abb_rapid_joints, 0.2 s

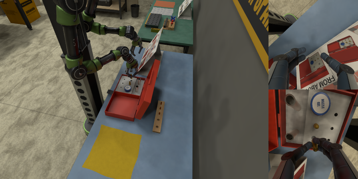R joints -53 -17 109 -26 -64 -134, 302 5 94, -4 -1 -100, -97 -22 4, 4, tips 0 -11 145, 12 7 146, -12 14 147. L joints 6 -35 124 -28 -59 -132, 285 286 118, 0 0 -100, 71 71 0, 40, tips 0 29 145, 12 -28 147, -12 -28 147. Torso joints 835. Base. Camera 523 -903 947, -15 66 -74, 98 21 0
T_ROB_R: MoveAbsJ [-52.9,-17.4,109.0,-26.4,-63.7,-134.1], vmax, fine, tool0;
T_ROB_R: g_MoveTo 4.3;
T_ROB_R: Set_thumb [0.0,-10.8,145.3];
T_ROB_R: Set_index [11.5,6.7,146.0];
T_ROB_R: Set_middle [-11.5,14.5,146.6];
T_ROB_L: MoveAbsJ [5.8,-35.3,123.6,-28.3,-58.5,-132.3], vmax, fine, tool0;
T_ROB_L: g_MoveTo 39.6;
T_ROB_L: Set_thumb [0.0,28.8,145.4];
T_ROB_L: Set_index [11.5,-27.9,146.6];
T_ROB_L: Set_middle [-11.5,-27.8,146.7];
Set_torso [835.2];
Set_base [0.0,0.0,0.0];

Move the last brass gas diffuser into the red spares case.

T_ROB_R: MoveAbsJ [-53.3,-17.4,108.3,-26.3,-62.7,-133.9], vmax, fine, tool0;
T_ROB_R: g_MoveTo 0.0;
T_ROB_R: Set_thumb [0.0,-5.1,143.2];
T_ROB_R: Set_index [11.5,5.6,145.3];
T_ROB_R: Set_middle [-11.5,7.0,143.7];
T_ROB_L: g_MoveTo 39.7;
T_ROB_L: Set_thumb [0.0,28.9,145.4];
T_ROB_L: Set_index [11.5,-27.6,147.0];
T_ROB_L: Set_middle [-11.5,-28.2,146.8];
